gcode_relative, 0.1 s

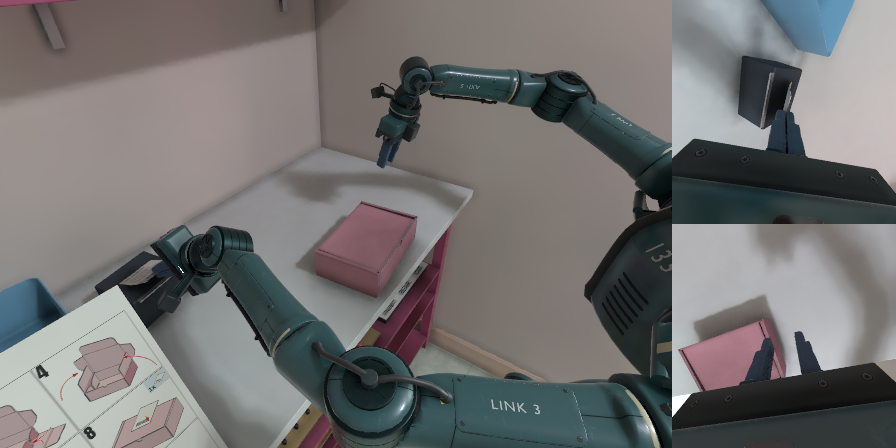R 624 -192 959, 26 1 -96, -1 -100 -1, 30. L 792 331 907, 84 15 -52, 51 11 85, 0. Base. Camera 235 541 1359, 49 -65 -58, -81 -58 -2

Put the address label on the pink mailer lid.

T2 G91 G1 X-7.9 Y-1.7 Z14.7 A0.0 B0.0 C0.0 S0.3
